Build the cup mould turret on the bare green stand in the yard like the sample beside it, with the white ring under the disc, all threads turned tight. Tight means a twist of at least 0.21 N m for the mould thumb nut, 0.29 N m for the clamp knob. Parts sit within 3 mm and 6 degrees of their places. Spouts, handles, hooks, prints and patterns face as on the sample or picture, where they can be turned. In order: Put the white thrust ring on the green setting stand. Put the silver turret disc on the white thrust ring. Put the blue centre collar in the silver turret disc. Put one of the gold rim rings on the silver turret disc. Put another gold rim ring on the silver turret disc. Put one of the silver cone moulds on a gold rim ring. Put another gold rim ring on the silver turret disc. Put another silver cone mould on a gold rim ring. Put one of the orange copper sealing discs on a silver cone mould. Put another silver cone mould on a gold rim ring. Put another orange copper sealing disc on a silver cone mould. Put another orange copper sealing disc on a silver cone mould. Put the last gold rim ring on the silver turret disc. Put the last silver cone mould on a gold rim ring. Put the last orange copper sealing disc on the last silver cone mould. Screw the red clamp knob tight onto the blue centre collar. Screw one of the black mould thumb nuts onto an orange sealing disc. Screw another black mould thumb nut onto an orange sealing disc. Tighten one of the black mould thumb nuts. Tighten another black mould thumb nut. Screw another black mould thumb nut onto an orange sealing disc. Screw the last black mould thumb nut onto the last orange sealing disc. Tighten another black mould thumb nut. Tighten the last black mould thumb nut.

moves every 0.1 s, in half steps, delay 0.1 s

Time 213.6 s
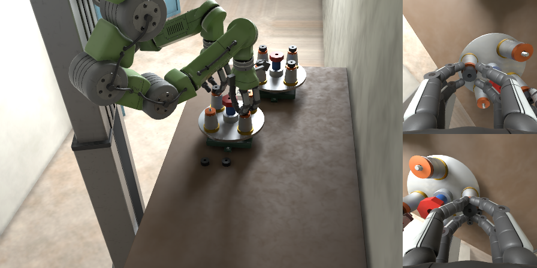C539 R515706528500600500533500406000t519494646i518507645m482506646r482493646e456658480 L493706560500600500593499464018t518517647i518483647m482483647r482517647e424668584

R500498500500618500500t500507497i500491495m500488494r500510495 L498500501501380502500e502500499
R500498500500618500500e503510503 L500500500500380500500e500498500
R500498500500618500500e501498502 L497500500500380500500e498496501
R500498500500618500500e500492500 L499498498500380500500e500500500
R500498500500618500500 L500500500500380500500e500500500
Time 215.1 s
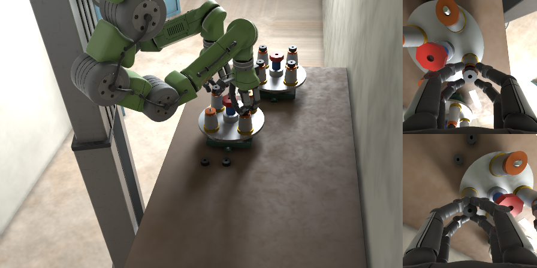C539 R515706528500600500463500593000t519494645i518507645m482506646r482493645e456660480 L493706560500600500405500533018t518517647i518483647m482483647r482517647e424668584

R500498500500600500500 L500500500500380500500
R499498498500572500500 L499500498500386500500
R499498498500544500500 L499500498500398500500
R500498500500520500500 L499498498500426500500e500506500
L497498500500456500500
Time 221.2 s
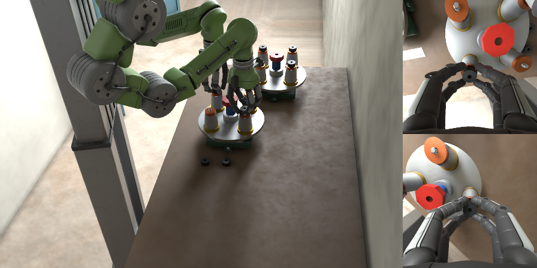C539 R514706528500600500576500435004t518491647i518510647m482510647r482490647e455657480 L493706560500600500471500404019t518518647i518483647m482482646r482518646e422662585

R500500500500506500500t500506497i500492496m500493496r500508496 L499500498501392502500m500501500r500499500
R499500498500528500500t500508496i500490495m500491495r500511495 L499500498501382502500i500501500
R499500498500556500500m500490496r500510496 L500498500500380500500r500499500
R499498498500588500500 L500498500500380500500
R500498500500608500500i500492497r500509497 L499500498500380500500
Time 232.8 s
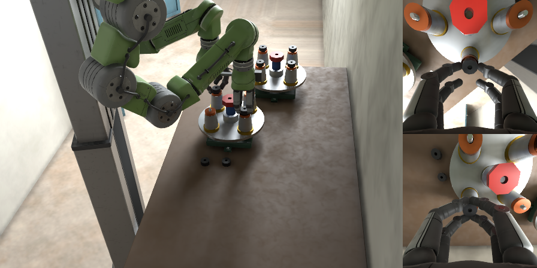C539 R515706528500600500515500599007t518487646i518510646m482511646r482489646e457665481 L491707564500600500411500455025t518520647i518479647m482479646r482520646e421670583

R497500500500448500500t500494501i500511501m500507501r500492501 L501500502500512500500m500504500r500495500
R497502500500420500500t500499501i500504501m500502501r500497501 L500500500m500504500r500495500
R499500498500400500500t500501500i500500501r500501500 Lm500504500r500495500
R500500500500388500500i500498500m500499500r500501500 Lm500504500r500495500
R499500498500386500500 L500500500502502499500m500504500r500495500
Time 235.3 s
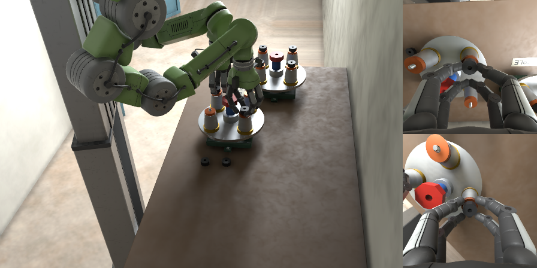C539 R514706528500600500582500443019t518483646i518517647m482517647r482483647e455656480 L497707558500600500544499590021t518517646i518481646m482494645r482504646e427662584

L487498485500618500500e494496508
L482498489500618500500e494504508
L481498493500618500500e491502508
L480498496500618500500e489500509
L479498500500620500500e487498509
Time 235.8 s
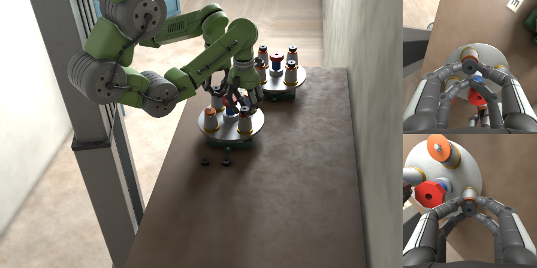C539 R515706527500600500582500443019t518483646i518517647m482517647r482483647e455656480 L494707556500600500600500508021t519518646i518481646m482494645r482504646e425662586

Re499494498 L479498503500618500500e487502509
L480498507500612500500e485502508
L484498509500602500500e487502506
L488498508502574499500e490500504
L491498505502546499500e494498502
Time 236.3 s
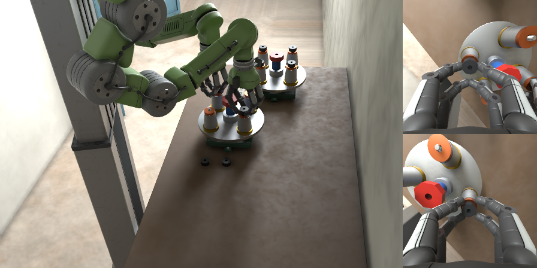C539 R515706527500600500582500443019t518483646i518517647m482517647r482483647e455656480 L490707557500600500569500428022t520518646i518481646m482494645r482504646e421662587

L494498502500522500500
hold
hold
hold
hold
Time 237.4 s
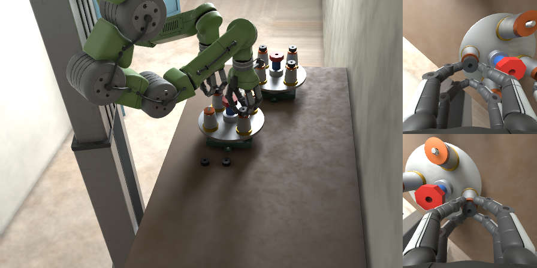C539 R514706527500600500571500429010t518488646i518513647m482513647r482487647e455657480 L490707557500600500563500422024t519520647i518480647m482493646r482505647e421662587

R500500500500524500500i500495500m500499500r500506500 L511498506500470500500t500501499m500499499r500501499
R500498500500512500500t500505500i500495500r500506500 L518500511500444500500t500501499i500498499m500498499r500502499
Rt500505500i500495500m500500499r500500499 L519500515500414500500t500507500i500493500m500489500r500511500
R500500500500506500500t500503500i500497500m500497499r500503499 L515500514500392500500t500508500m500484500r500517500
R500500500500528500500t500502498i500495497m500492497r500508496 L508500503500382500500t500506501i500496501m500486501r500516501
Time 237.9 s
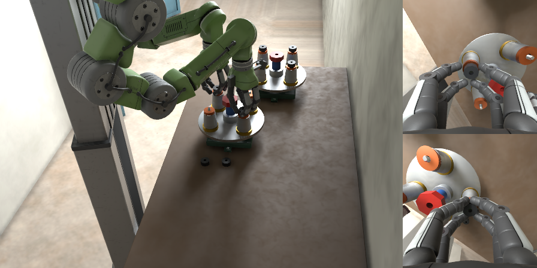C539 R514706527500600500561500421000t518494647i518508647m482514647r482489647e455657480 L493707560500600500595500468037t519527646i518474646m482484646r482514646e423665584

R500500500500554500500t500504497i500491495m500487495r500513495 L506500489500382500500t500501500i500500501
R500500500500582500500t500505497i500492496m500488496r500512496e501506502 L508498482500388500500t500497500i500502500r500505500e520516498
R501498502500604500500t500506498i500491497m500490497r500511496 L515500484500398500500t500496500e521502497
R501498502500616500500t500506498i500492497m500490497r500511496 L512500489501426502500m500499500
R500498500499618498500t500506497i500490495m500488495r500512494 L509500495500456500500
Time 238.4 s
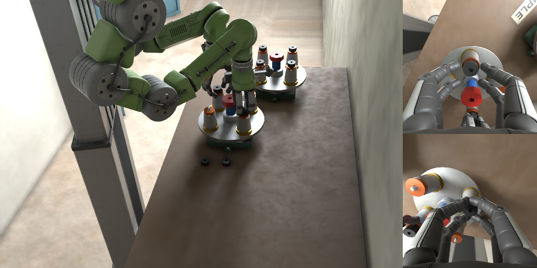C539 R514706527500600500493500400000t518495645i518504646m482509646r482495646e455660480 L496707557500600500583500555035t519525647i518475647m482476647r482525647e428668583

R500498500499618498500t500507497i500489494m500487494r500513494 L504498499500482500500
R500498500500618500500 L500500500500494500500
R500498500500620500500m500487494
R500498500500620500500
R498498501500618500500e501506502
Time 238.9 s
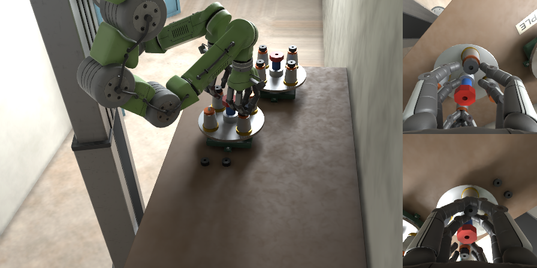C539 R514706527500600500410500456000t519496645i518504645m482509646r482495646e457666481 L496707557500600500578500562034t519525647i518475647m482475647r482525646e428669583

R500498503500618500500e500496500
R500498503500618500500
R500498503500618500500e501504502
R500498503500618500500e500498500
R500498503500618500500
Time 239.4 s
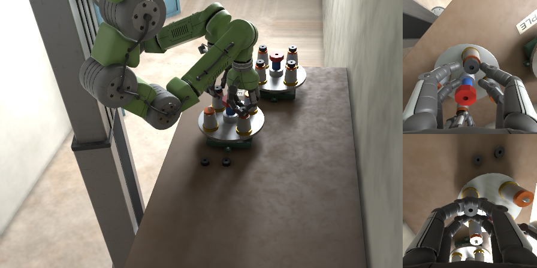C539 R514706527500600500417500556000t519496645i518504645m482508646r482496646e456666481 L496707557500600500578500562034t519525647i518475647m482475647r482525646e428668583

R501498504500618500500e504502502
R501498504500618500500e501496502 Le500502500
R501498504500612500500e501496502
R501498504500600500500
R503498503500572500500e501504502
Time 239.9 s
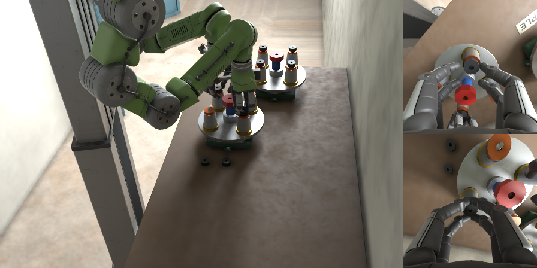C539 R513706527500600500501500600000t519496645i518503645m482508646r482495646e457667481 L496707557500600500578500562034t519525647i518475647m482475647r482525646e428669583

R503498503500542500500
R503498503500518500500i500491496
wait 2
Ri500490495
hold
L501500502
R503498503502500499500 L503502503
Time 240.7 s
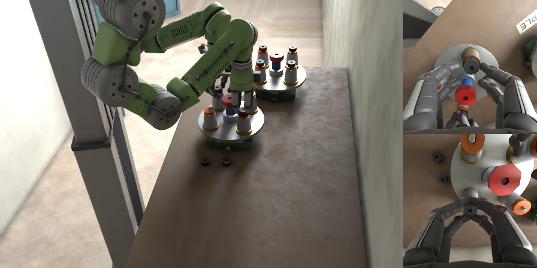C539 R513706527500600499520501598000t519495646i518503645m482507646r482495646e457667481 L496707557500600500578500562034t519525647i518475647m482475647r482525646e428668583

hold
hold
hold
R501498502500496500500t499506497i500492496m500490495r500511494 L500500503500502500500t500495500i500505500m500505500r500495500
Rt499498499i500501499m500498498r500502498 L500500503500506500500
R501498502500494500500t499491501i500511501m500506500r500492500 Lt500495500i500505500m500505500
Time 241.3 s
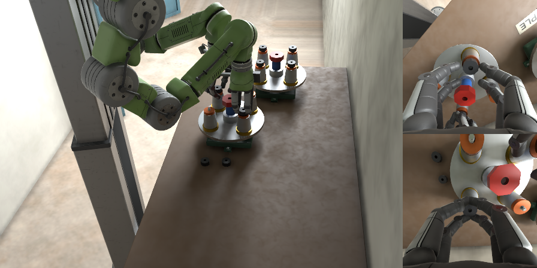C539 R513706527500600500520500598000t519495646i518503645m482507646r482495646e456667481 L496707557500600500579500561030t519523647i518477647m482477647r482523647e428668583

R500498500500490500500t500488501i500514501m500509501r500489500 L500500500500504500500t500499500i500505500m500505500r500495500
R500498500500470500500t500489502i500515502m500510502r500488501 Li500501500m500505500r500495500
R499500498500446500500i500512502m500506501r500490501 L500498500500502500500t500501500m500505500r500495500
R499500498500418500500t500498500i500504501r500497501 L500498500500502500500m500505500r500495500
R499500498500400500500t500501500i500499500 Lm500505500r500495500
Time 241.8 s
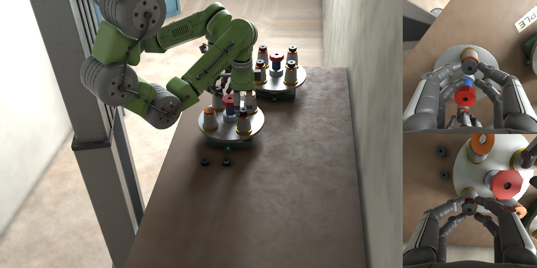C539 R514706527500600500493500600021t519482647i518519647m482517647r482481647e456665481 L497707557500600500581500559027t519521647i518478647m482484647r482516647e428668583

R497500500500390500500r500502500 Lm500505500r500495500
R498500501500388500500t500501500 L499500498500502500500m500505500r500495500
R498500501500386500500 Lm500505500r500495500
R499500498500386500500 Lm500505500r500495500
R499498498500386500500 Lm500505500r500495500
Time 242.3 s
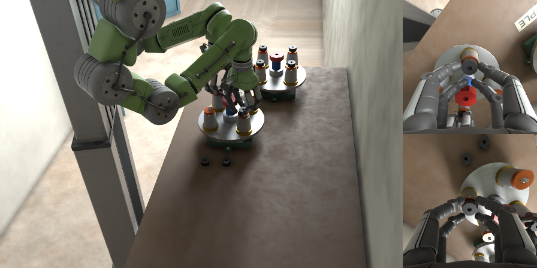C539 R514706527500600500414500550018t519483647i518517647m482517647r482483647e455661480 L497707557500600500582500558028t519522647i518478647m482491647r482509647e428668583

R499498498500386500500 L498500501500502500500t500493498i500510497m500508497r500492497
R500498500502386499500 Lt500481492i500527488m500523486r500477486
R500500500502388499500 L499498498500504500500t500473487i500539479m500534475r500466475
R497500500500388500500 L497498497500518500500
R497498500499388498500 L495498497500534500500t500473487i500540478m500535475r500465475
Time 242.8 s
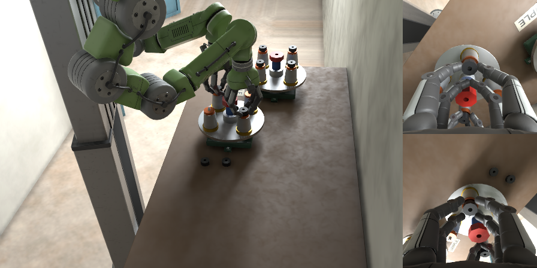C539 R514706527500600500411500455018t519483647i518517647m482517647r482483647e455656479 L496707557500600500583500556021t518518646i518481646m482495645r482505645e428668583

R500498500502386499500e499498498 L492498497500550497500t500472485i500541475m500536473r500464473
R500500500502386499500 L489498496502558499500t499471485i500542475m500537472r500463472
R499500498500388500500e500504500 L492498497500548500500
R497498500500388500500e500504500 L496498498500530500500e494486502
R500498500500386500500 L497498500
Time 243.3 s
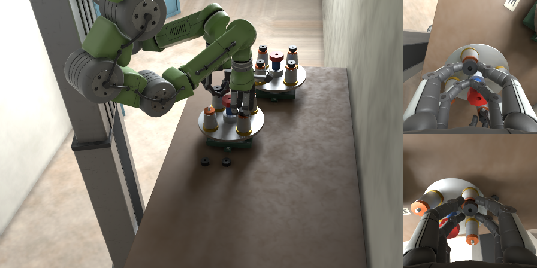C539 R513706527500600500490500401018t519483647i518517647m482517647r482483647e455656479 L495707556500600500598500520020t520517646i518481646m482495645r482505645e426666584

R500500500500386500500e500500500
R499502498500394500500
R499500498502404499500
R499498498500430500500 L500498500500504500500
R497498500500458500500
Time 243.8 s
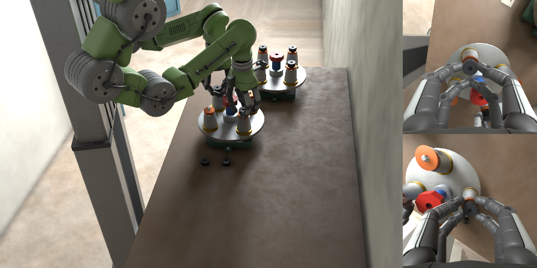C539 R514706527500600500573500431018t519483647i518517647m482517647r482483647e454654479 L495707556500600500598500517020t520518646i518481646m482495645r482505645e426666584

hold
R500500500
R500500500500500500500
R500500500 Li501542475
Li501542475
Li501542475
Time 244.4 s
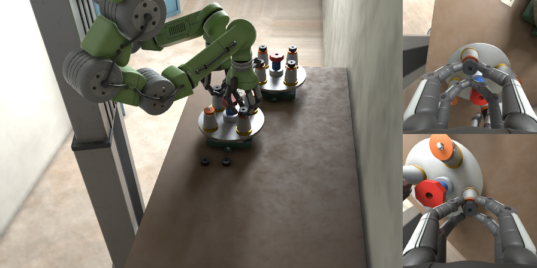C539 R514706527500600500580500441018t519483647i518517647m482517647r482483647e454654479 L495707556500600500599500517020t520517646i518481646m482495645r482505645e426666584

Rt500506500i500495500m500495500r500506500 Lt499483493i501526489m500523487r500477487
R500500500500498500500 L500498500502502499500t500498499i500503499m500503499r500497499
Rt500506500i500495500m500495500r500506500e500506500 L500498500502500499500t500501500i500499500m500499500r500501500
R500498500500498500500t500506500i500495500m500495500r500506500 L498500501500500500500t500502500i500499500m500499500r500501500
Rt500506500i500495500m500495500r500506500e499510498 Lt500502500i500499500m500499499r500501499
Rt500506500i500495500m500499500r500501500 L497498500500500500500t500502500i500499500m500498500r500502500
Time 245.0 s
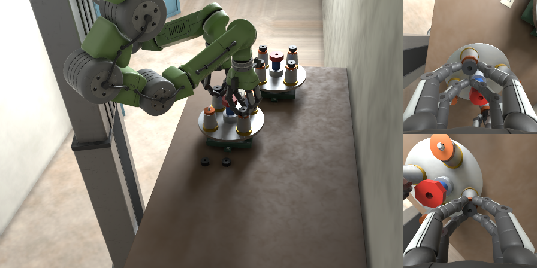C539 R514706527500600500581500442002t519492647i518510647m482512647r482489648e455654479 L495707557500600500598500517026t520520646i518478647m482493646r482507646e426666584

R497500500500502500500i500494500r500501499 L500492500t499508500i500493500m500489500r500511500
Rt500503498i500497498m500495498r500507497 L502484499m500484501r500516501
R499500498500514500500t500506497i500492496m500489496r500512496 L508476503t499505501i500496500
R500500500500540500500t500507496i500491495m500487495r500513495 L522470510t499500501i500501500
R500500500500570500500 L543470518t499497500i500503500m500496500r500504500
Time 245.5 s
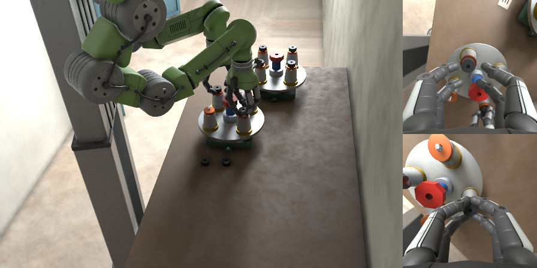C539 R513706527500600500573500432000t519495647i518508646m482509646r482493647e455655479 L497702557500600500598500517039t519527647i518473647m482478647r482523647e428663583

R500498500500598500500i500491496r500510495 L568478528
R502498499500616500500t499508496i500489495m500489495r500511494 L584488535500502500500t500498500
R502500499500622500500i500488495m500488495r500512495 L592492539
R500498500500624500500t500509495i500487494r500513494 L588492537e573480483
R500498500500624500500t500507496i500490495 L572494530502502499500
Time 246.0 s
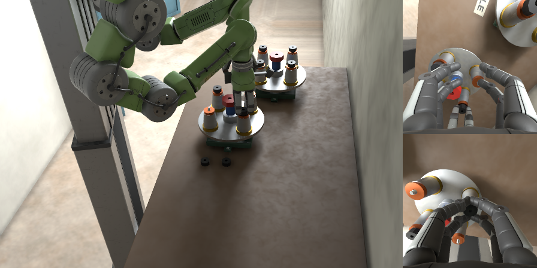C539 R514706527500600500485500401000t519497645i518505645m482507646r482495646e455661480 L517699566499600499599501517033t518524647i518475647m482476647r482524646e445660577

R500498500500624500500 L551498522
R499498498499624498500 L532502515
R497498500499626498500 L517500507
R498498501500626500500 L507500502
R498498501501624502500e505508503 L500498500
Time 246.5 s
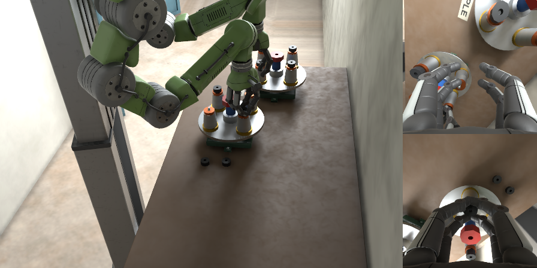C539 R514707527500600500405500469000t519498645i518505645m482507646r482496646e456666481 L526699570500600500599500516033t518524647i518475647m482476647r482524646e452658576

R498498501500624500500e503502503
R498498501500624500500e501498502
R498498501500624500500e500498500
R498498501500624500500e501498502
R498498501500624500500e501500502
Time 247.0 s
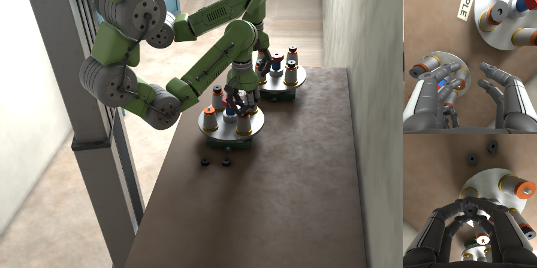C539 R514707527500600500428500570000t519498645i518505645m482507646r482496646e456666481 L525699570500600500599500516033t518524647i518475647m482476647r482524646e452658576

R500498503500626500500e501502502
R500498503500626500500e501500502
R500498503500624500500e501498502
R500498503501624502500e500498500
R500498503501624502500e501500502
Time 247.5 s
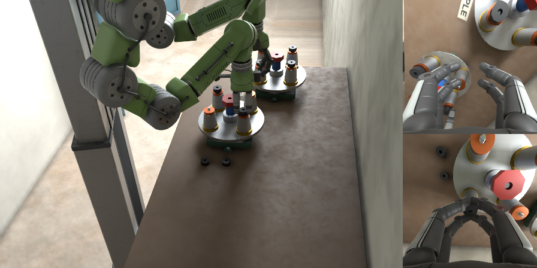C539 R513707527500600500529500596000t519498645i518504645m482506646r482496646e456667481 L525699570500600500599500516033t518524647i518475647m482476647r482524646e452658576

R501498502500624500500e501500502
R501498502500622500500e500500500
R501498502500614500500
R500498500502594499500
R501498502502564499500
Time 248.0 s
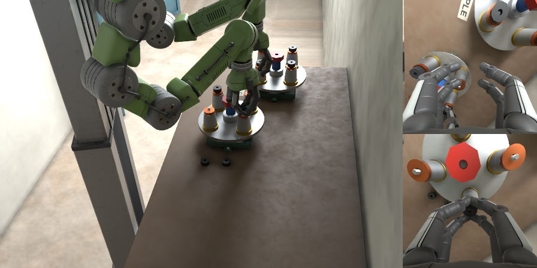C539 R513707527500600500596500527000t520497645i518504645m482506646r482496646e457668481 L525699570500600500599500516033t518524647i518475647m482476647r482524646e452659576

R500498500500534500500
R500498500500514500500
hold
hold
Rt499507497
hold
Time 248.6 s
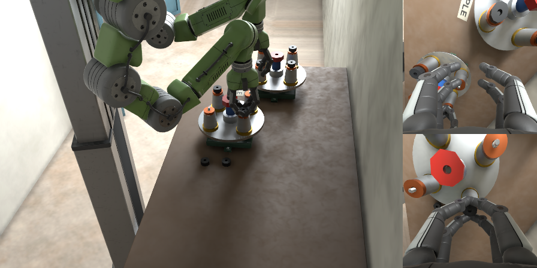C539 R514707527500600500599500511000t520497645i518503645m482506646r482496646e457669481 L525699570500600500599500516033t518524647i518475647m482476647r482524646e452659576

L499500498
hold
hold
L497498500
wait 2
R500498500500498500500t499505497i500494496m500491495r500509495
R500498500500496500500t499495500i500504500m500501499r500498499
R500498500500494500500t499483502i500516502m500514501r500485501
R500496500500488500500t499479501i500521502m500519501r500480501
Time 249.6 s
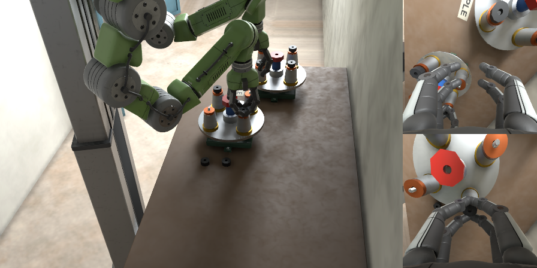C539 R514707527500600500599500512000t519495645i518505644m482507645r482494645e457669481 L525699570500600500599500516033t518524647i518475647m482476647r482524646e452658576

R498498501500470500500t499480501i500521502m500520501r500480501
R497502500500448500500t500491500i500512501m500510501
R497500500500420500500t500498500i500504500r500496500
R496500498500400500500
R496500498500390500500i500499500m500499500
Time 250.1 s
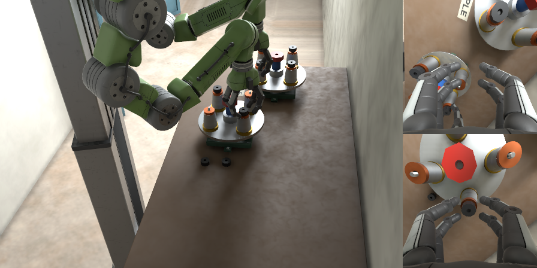C539 R514707527500600500584500554036t519474647i518526647m482526647r482474646e456666481 L525699570500600500599500516033t518524647i518475647m482476647r482524646e452658576

R497500500500388500500r500501500
R500498500500386500500
R499500498500386500500
R497498500502388499500
R498500501500388500500
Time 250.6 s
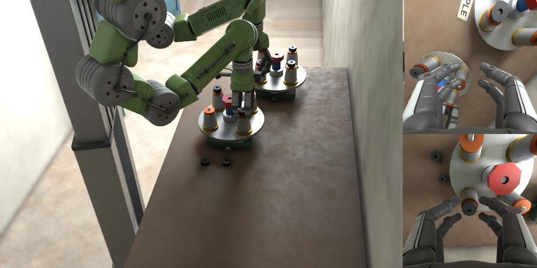C539 R514707527500600500501500600035t519475647i518525647m482525647r482475646e455662480 L525699570500600500599500516033t518524647i518475647m482476647r482524646e452659576

R504498505500388500500
R509498511500388500500
R507498517502394499500
R504500520502404499500
R500500516500432500500
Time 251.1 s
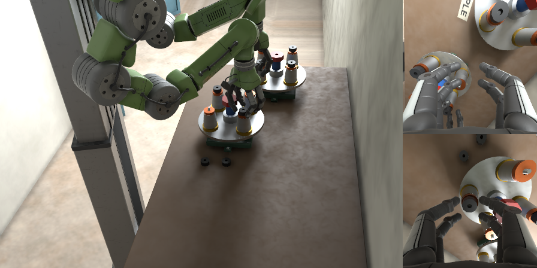C539 R515707530500600500419500558035t519475647i518525647m482525647r482475646e457658482 L525699570500600500599500516033t518524647i518475647m482476647r482524646e452659576

R497498508499460498500
R495498504502482499500
hold
R497500497500500500500
Rm500502500
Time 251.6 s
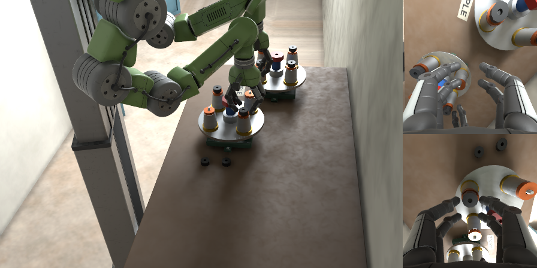C539 R515707532500600501406500534035t519475647i518525647m482524646r482475646e458657482 L525699570500600500599500516033t518524647i518475647m482476647r482524646e452658576

hold
Rm500501500
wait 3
R499498498500518500500t500501500i500498500m500499500r500501500
R500498497500536500500t500505500i500495500m500496500r500505500
R503500497500542500500i500495500
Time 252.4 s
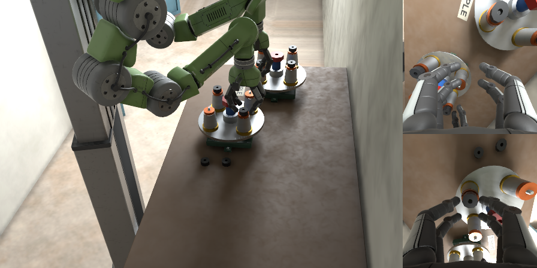C539 R515707531500600500409500542033t519475646i518524647m482524646r482475646e458658482 L525699570500600500599500516033t518524647i518475647m482476647r482524646e452658576

R503500497500536500500t500505500i500495500m500495500r500505500
R502500496500522500500t500499500i500495500m500496500r500505500
R499498498500510500500t500499500i500500499m500496500r500505500
Ri500500499m500496500r500505500
Rm500496500r500505500
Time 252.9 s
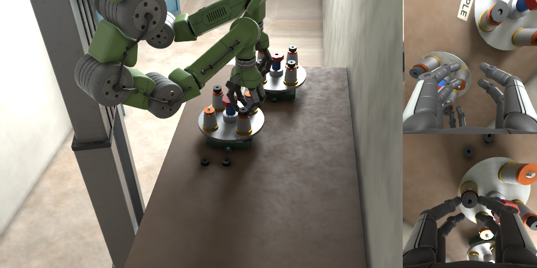C539 R516707531500600500420500561028t518477647i518521647m482518646r482483646e458659482 L525699570500600500599500516033t518524647i518475647m482476647r482524646e452659576

R499500498m500496500r500505500
R499500498500502500500m500495500r500505500
Rr500505500
Rm500495500r500505500
Rm500495500r500505500
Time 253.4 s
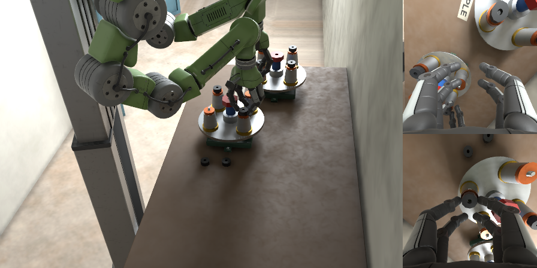C539 R516707531500600500421500561028t518477647i518522646m482512646r482490647e458659482 L525699570500600500599500516033t518524647i518475647m482476647r482524646e452658576

Rm500495500r500505500
R499498498500502500500m500495500r500504500
R499498498500506500500t500506498i500493498m500493497r500507497
R502498496500524500500t500518493i500476490m500478487r500522486
R503500495500544500500t500528487i500462480m500465475r500535474
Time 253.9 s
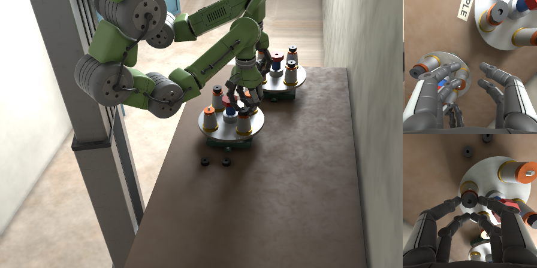C539 R516707531500600500423500564026t518479646i518520646m482507646r482495647e458659483 L525699570500600500599500516033t518524647i518475647m482476647r482524646e452658576

R505498490499570498500t500530485i500459476m500462471r500538470
R505498488499588498500r500538471
R504498486500598500500
R502498485500600500500m500462472
R498498483500602500500
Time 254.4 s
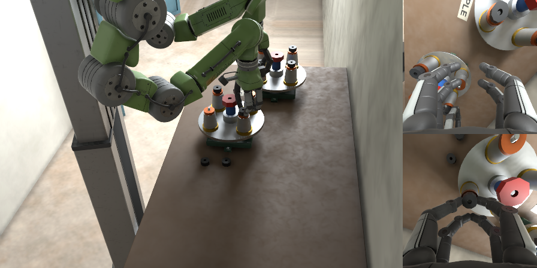C539 R518707528500600500482500598021t518482646i518518645m482505645r482496645e459663482 L525699570500600500599500516033t518524647i518475647m482476647r482524646e452658576

R497498484499600498500
R495498486500596500500
R494498487500586500500
R492498491500562500500
R493498495500536500500
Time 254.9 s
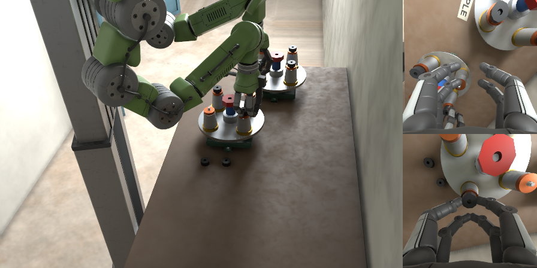C539 R517707524500600500559500581020t517482646i518518645m482505645r482496645e457668481 L525699570500600500599500516033t518524647i518475647m482476647r482524646e452658576

R496498498500518500500
hold
hold
hold
hold
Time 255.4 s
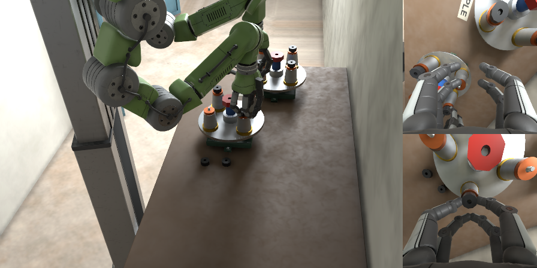C539 R517707524500600500567500574020t517482646i518518645m482505645r482496645e457668481 L525699570500600500599500516033t518524647i518475647m482476647r482524646e452658576

hold
Ri499461477
Ri499461477
Ri498461477
Rt502527486i498462478m500464473r500536473
R497498500500500500500t501514494i499480492m500481489r500520489
Rt499500500i500499500m500499500r500501500
R497498500500498500500t500499500i500501500m500501500r500499500
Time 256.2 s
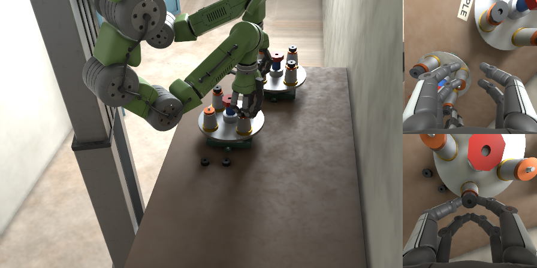C539 R517707524500600500566500575022t517481646i518518646m482506646r482496646e457668481 L525699570500600500599500516033t518524647i518475647m482476647r482524646e452658576

Rt500499500i500501500m500501500r500499500e497492497
Rt501499499i500501499m500501499r500499499
R499496498t500497500i500502500m500502500r500498500
R499492498t501492500i500507500m500511500r500488500
R497484500t501493501i500508501m500515501r500483501
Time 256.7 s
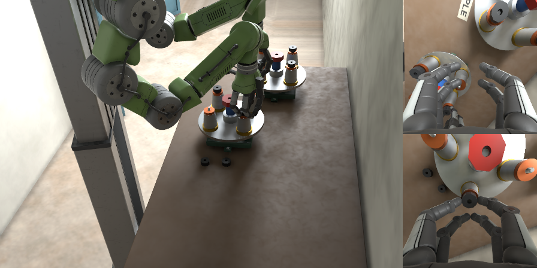C539 R517706524500600500566500575030t517476646i518522646m482511646r482491646e457666481 L525699570500600500599500516033t518524647i518475647m482476647r482524646e452658576

R497476500500502500500t501497501i500505501
R497468500t501501501i500500501m500508501
R499468498500502500500t500504500i500497500r500496500
R497476500500502500500t500503500m500502500
R497486500
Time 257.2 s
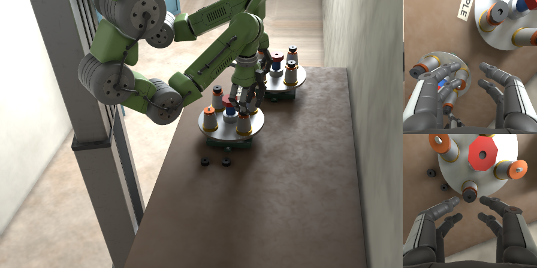C539 R517700524500600500567500574034t518475647i518525646m482524647r482476647e458663482 L525699570500600500599500516033t518524647i518475647m482476647r482524646e452658576

hold
hold
hold
B500502498
B502510489
B505524474
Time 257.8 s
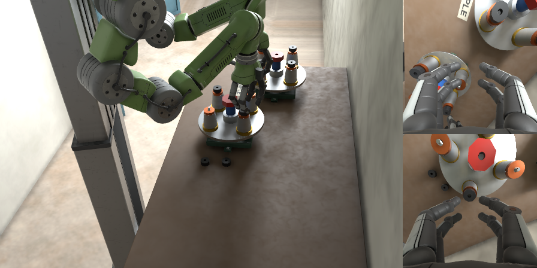C539 R517699524500600500567500574033t518476647i518525646m482524647r482476647e458662483 L525699569500600500599500515033t518524647i518475647m482476647r482524646e452658577

B508537460
B509543454
B508540458
B506529469
hold
